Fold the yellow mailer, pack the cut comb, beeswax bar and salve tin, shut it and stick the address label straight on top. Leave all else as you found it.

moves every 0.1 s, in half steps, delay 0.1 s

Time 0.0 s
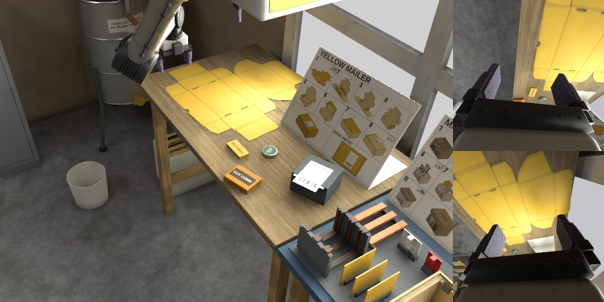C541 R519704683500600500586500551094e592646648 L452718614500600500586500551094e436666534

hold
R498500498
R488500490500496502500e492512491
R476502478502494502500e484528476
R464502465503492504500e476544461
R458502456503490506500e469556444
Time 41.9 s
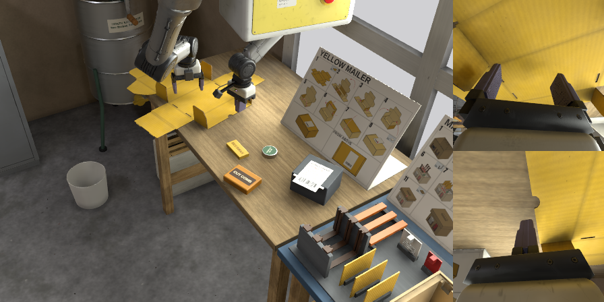C541 R511763613500600500432500573000e566664642 L461759640500600500597500523090e445684565

R502506502 L500512502
R505518503 L500534502
R507524503 L500542502
R502522500 L500534502
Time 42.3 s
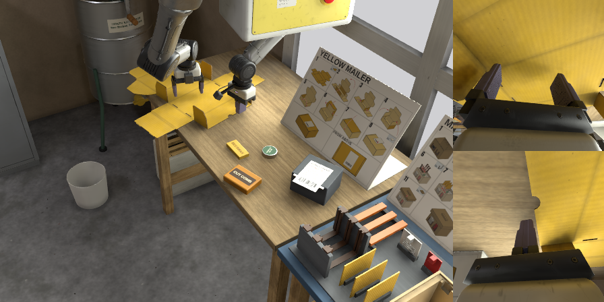C541 R512766614500600500432500573000e566666640 L461765641500600500597500523090e448684568

R498516500 L500522502
R498510500 L500516500
R498506502 L500510500
R497502505
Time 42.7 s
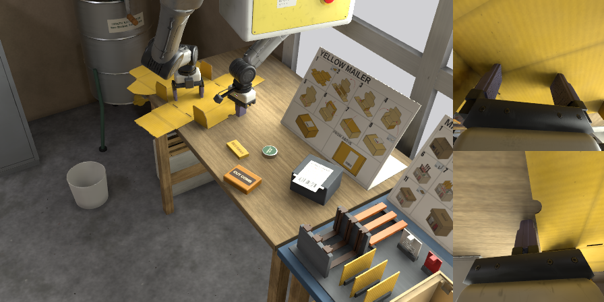C541 R511768614500600500431500573000e566667639 L461768641500600500597500523090e449684569

R493502507
R491502509
R493502509
hold
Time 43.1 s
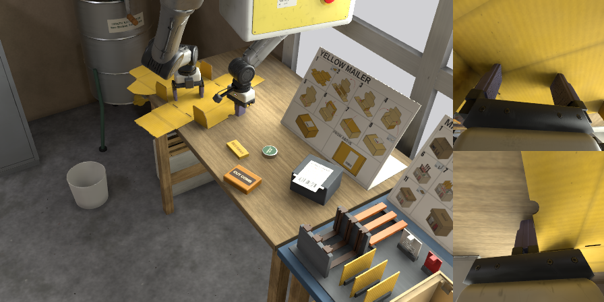C541 R510768615500600500431500573000e565667639 L461768641500600500597500523090e449684569

R499496504
R499490504
R498486502
R498482502
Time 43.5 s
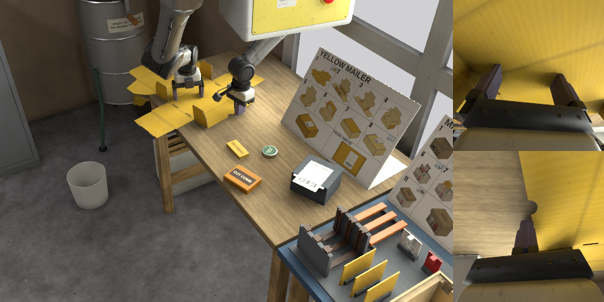C541 R510767615500600500431500573000e566666640 L461768641500600500597500523090e449684569

R497476505
R495472507
R495472507
R491470509
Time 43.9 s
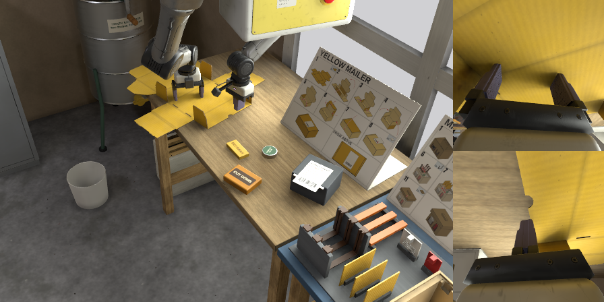C541 R509761616500600500432500573000e566663643 L461768641500600500597500523090e449684569

R488468512
R488470514e490476516
R486474516
R483476519
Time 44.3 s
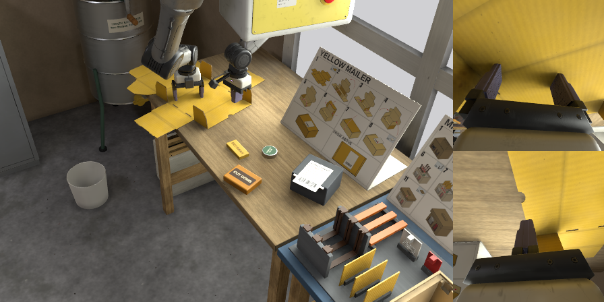C541 R507755619500600500432500573000e566659645 L461768641500600500597500523090e449684569

R481480521
R479482522
R488486514500498500530
R502490500
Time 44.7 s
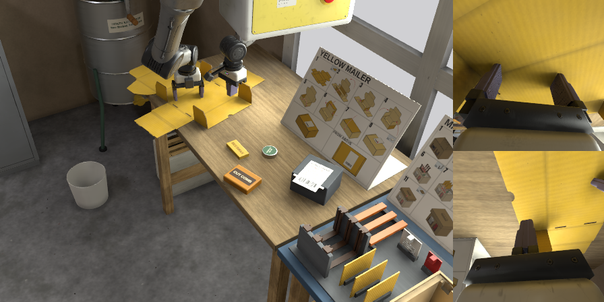C541 R502751623500600500431500573000e563656648 L461768641500600500597500523090e450684569

R509494492500500500540
R505498495500500500540
R502500498500500500540
R502500500500500500540
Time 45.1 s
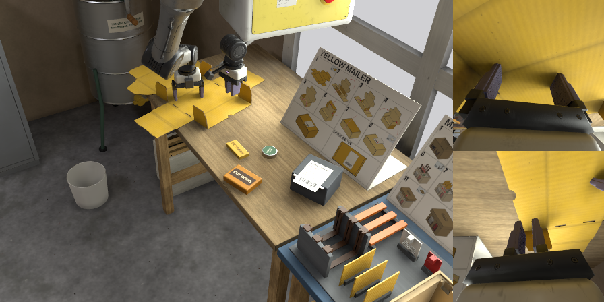C541 R503750622500600500431500572020e564655648 L461768641500600500597500523090e450684569

R502500500500500500535
hold
hold
hold
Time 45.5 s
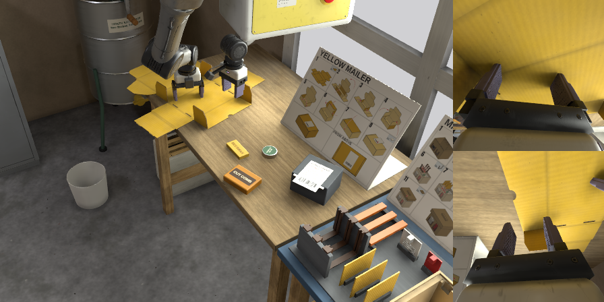C541 R503750622500600500431500572059e564655648 L461768641500600500597500523090e450684569

hold
hold
R500504500
R500512500
R502524500
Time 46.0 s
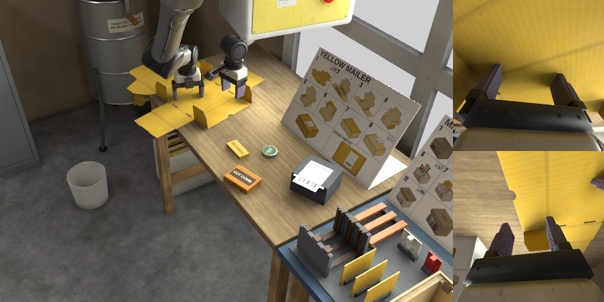C541 R503751622500600500431500572059e564656647 L461768641500600500597500523090e450684569

R502538500
R500548500
R500552498
R497532505
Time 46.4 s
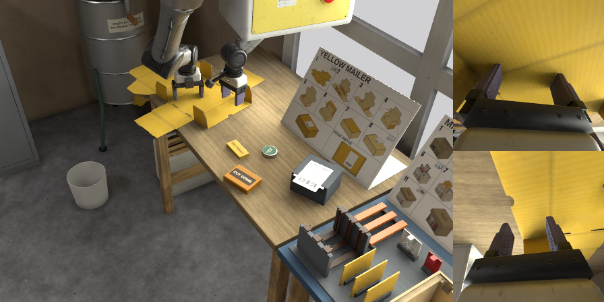C541 R503761622500600500431500572059e562662642 L461768641500600500597500523090e450684569

R488496514
R483472519500500500490
R484468517e491476518
R488472516500500500478
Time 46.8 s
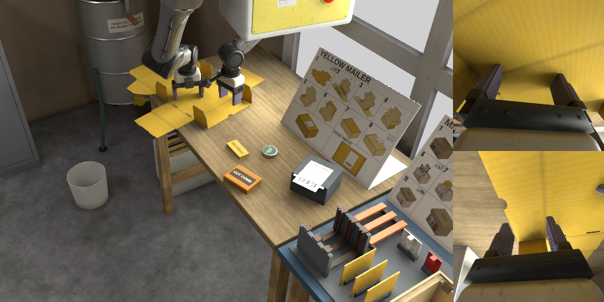C541 R500758625500600500431500572059e560659644 L461768641500600500597500523090e450684569

R486474516
R486478516500500500477
R484484517
R483488519500500500485
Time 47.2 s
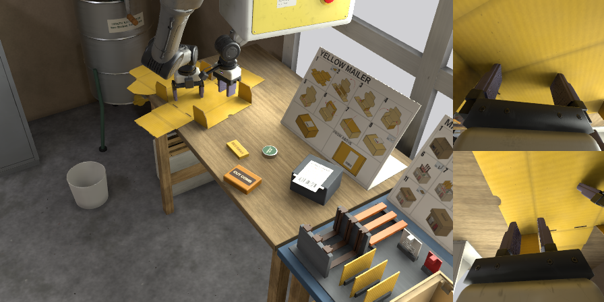C541 R497753629500600500431500572028e559656646 L461768641500600500597500523090e449684569

R485492519
R490504512500500500494
R498522502
R503530495500500500487
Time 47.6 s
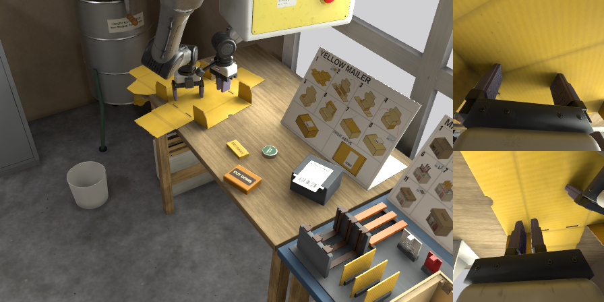C541 R495754631500600500431500572013e557657645 L461768641500600500597500523090e449684569

R505524495
R504512497
R502504500
hold
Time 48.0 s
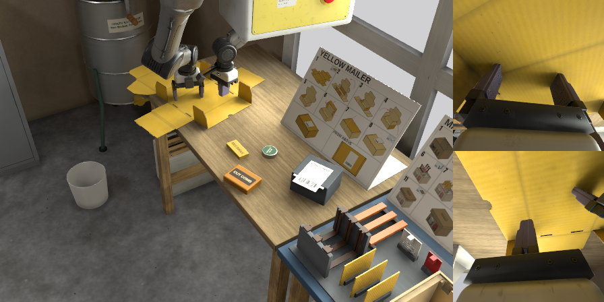C541 R495757631500600500431500572000e557659643 L461768641500600500597500523090e449684569

R502500500
hold
R502482500500500500510
R504450497500500500509
R518444483500500500508e522466533
R542470457e530482524
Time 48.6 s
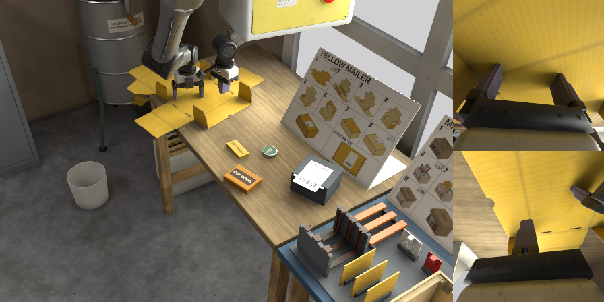C541 R496750630499600500431499572000e560654648 L461768641500600500597500523090e450684569

R559500438
R563516435500500498494
R550528447
R534542462500500500500
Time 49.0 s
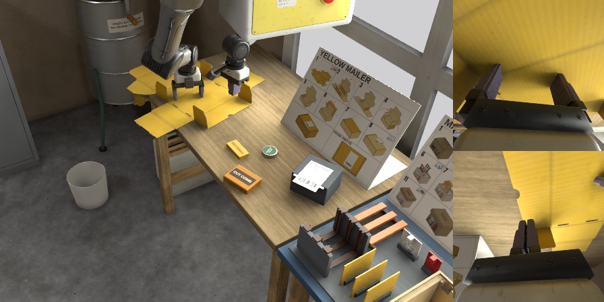C541 R506750619500600500431500572000e566656648 L461768641500600500597500523090e449684569

R519552479
R509556492
R502542498
R502520500
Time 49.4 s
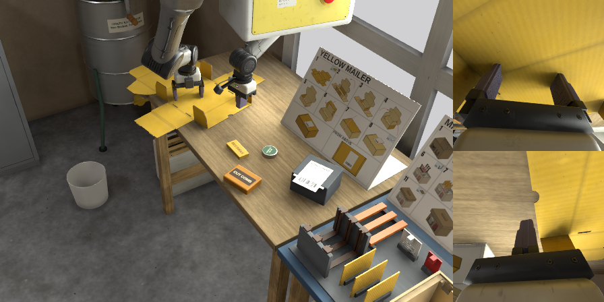C541 R511760614500600500431500573000e568663643 L461768641500600500597500523090e449684569

hold
hold
hold
R500512502 L502492500500498500500
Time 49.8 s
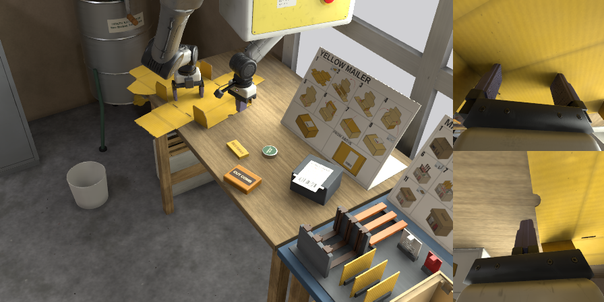C541 R511763614500600500431500572000e567664642 L461768641500600500597500523090e449684569

R501524504e490506489 L502482500
R500526500e488508488 L500492500
R498522500 L498512500
R500514500 L502518500
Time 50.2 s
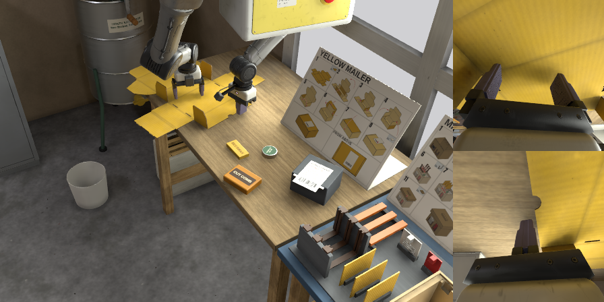C541 R511768614500600500431500573000e566666639 L461766641500600500597500524090e449684569

R500508502 L502514502
R495506507
R491506509
R490506512
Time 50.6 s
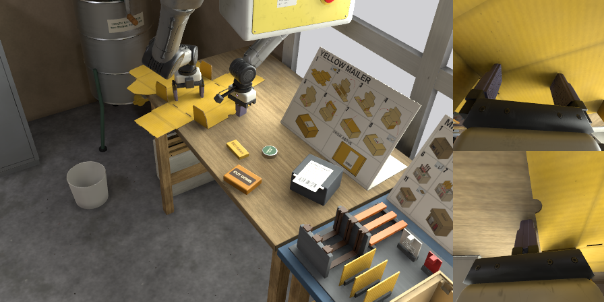C541 R511768614500600500431501572000e565666639 L461768641500600500597500524090e450684569

R488506514
R488504514
R488502514
R495498507
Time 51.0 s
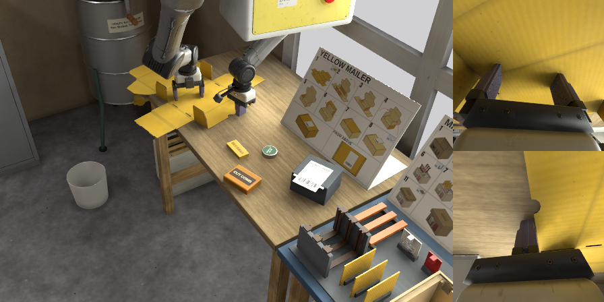C541 R510768615500600499431501572000e565666639 L461768641500600500597500524090e450684569

R497490505
R495482505
R495478505
R493474507
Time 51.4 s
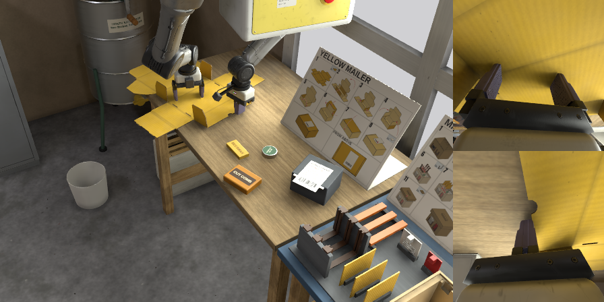C541 R510766616500600500431500572000e565665641 L461768641500600500597500524090e450684570

R493472507
R489468510
R486466514
R482466517500500502500
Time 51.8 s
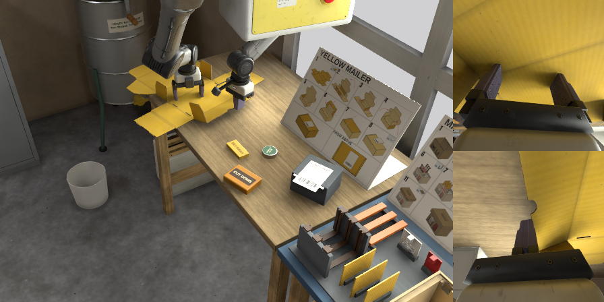C541 R509761617501600500431501572000e566661644 L461768642501600500597499524090e450684570

R479468520
R477472522
R475474522
R474478525
